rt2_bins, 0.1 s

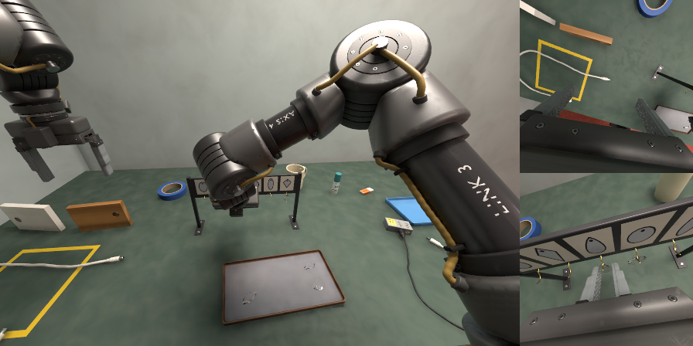R 571 -43 112, 64 -8 -76, -13 -99 0, 21. L 578 316 262, 0 0 -100, 0 -100 0, 110. Base. Camera 139 -19 467, 85 -18 -50, -20 -98 0

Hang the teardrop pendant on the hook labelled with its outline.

0 128 128 128 128 125 128 221 128 128 128 128 128 128 0 128 128 128
